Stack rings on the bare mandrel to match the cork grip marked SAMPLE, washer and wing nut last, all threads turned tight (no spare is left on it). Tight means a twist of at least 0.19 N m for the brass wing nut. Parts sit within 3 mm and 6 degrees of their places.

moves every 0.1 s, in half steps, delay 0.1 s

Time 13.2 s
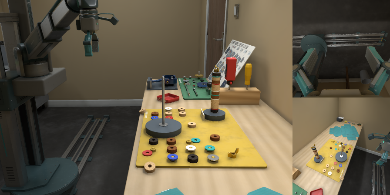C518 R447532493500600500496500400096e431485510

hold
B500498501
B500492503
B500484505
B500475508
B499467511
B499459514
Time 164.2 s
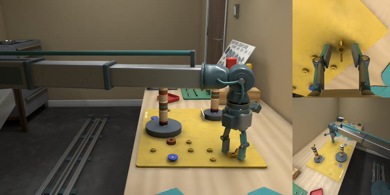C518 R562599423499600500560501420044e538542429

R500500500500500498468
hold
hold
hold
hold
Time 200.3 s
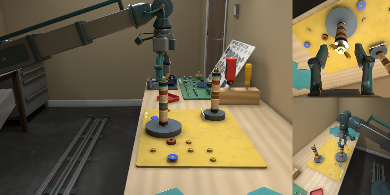C518 R512550472500600500533500594057e488499474

hold
R500500500500500500460
R500500500500500500460
R500500500500500500460
R500500500500500500461
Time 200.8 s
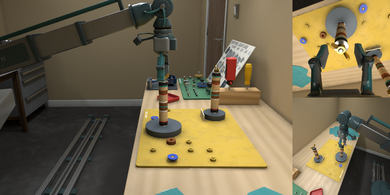C518 R512550472500600500529500596046e488499474

hold
R500500500
hold
hold
R500500500500516500500
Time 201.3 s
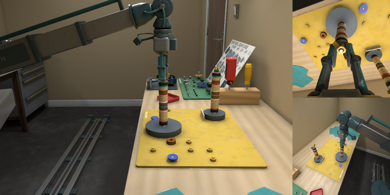C518 R512550472500600500529500596019e488499474

R500500500500542500490
R500500500500576500500
R500500500500608500500
R500500502500628500500
R502500502500638500500
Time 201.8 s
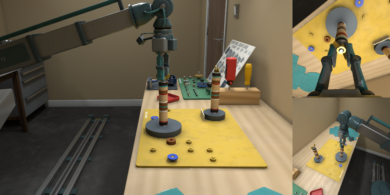C518 R512550472500600500567500574019e488499474

R502500500500642500500
R502500500500644500500
R502500500500644500500
R502500500500644500500
R502500500500644500500
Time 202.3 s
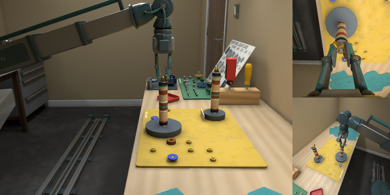C518 R512550472500600500598501481019e488499474

R502500500500644500500
R502500500500644500500
R502500500500644500500
R502500500500644500500
R502500500500644500500
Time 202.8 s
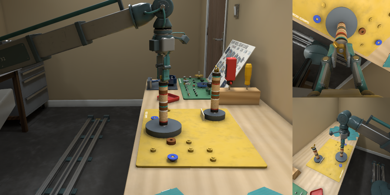C518 R512550472500600500533500406019e488500474

R502500500500644500500
R500500500500644500500
R500500500500642500500
R500500500500642500500
R500500500500644500500
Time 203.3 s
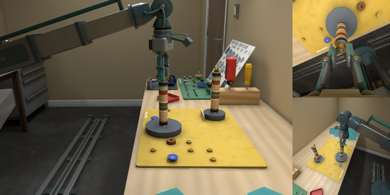C518 R512550472500600500444500417019e488500474

R500500500500644500500
R500500500500644500500
R500500500500644500500
R500500500500634500500
R500500500500616500500
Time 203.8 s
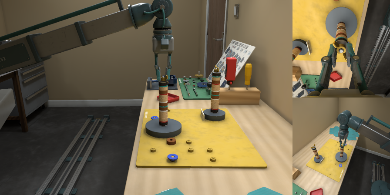C518 R512550472500600500401500516019e488500474

R500500500500584500500
R500500500500550500500
hold
hold
hold
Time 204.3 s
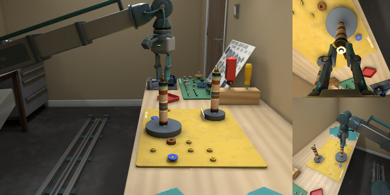C518 R512550472500600500418500557019e488500474

hold
R500500500500506500525
hold
hold
hold
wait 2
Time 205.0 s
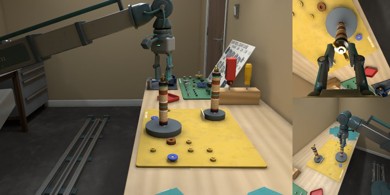C518 R512550472500600500419500559042e488500474

hold
hold
R500488500
R500464500
R490434501500500500540
R472410502500500500540
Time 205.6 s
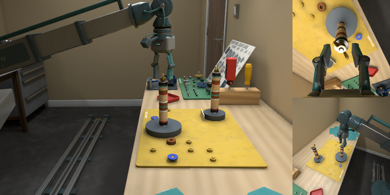C518 R512547472500600500420500560044e488495474

R442406504500500500540
R407418506500500500540
R391438507500500500540
R397458506500500500529
R426474506
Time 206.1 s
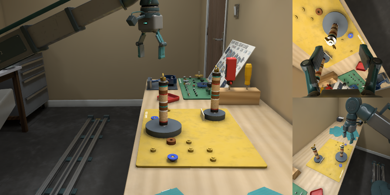C518 R497530473501600500420501560087e472482475

R460488502
R484496501
hold
hold
hold
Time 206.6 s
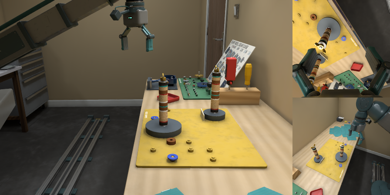C518 R490528474501600500420501560096e467481475

hold
hold
hold
hold
hold
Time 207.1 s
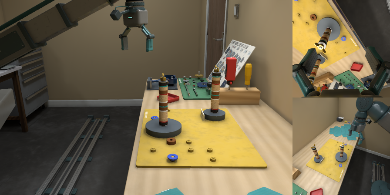C518 R490528474500600500420501560096e467481475

hold
hold
hold
hold
hold
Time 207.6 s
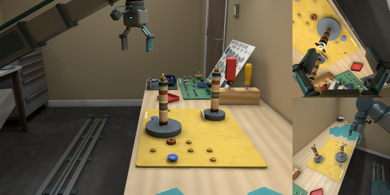C518 R490528474500600500420501560096e467481475

done
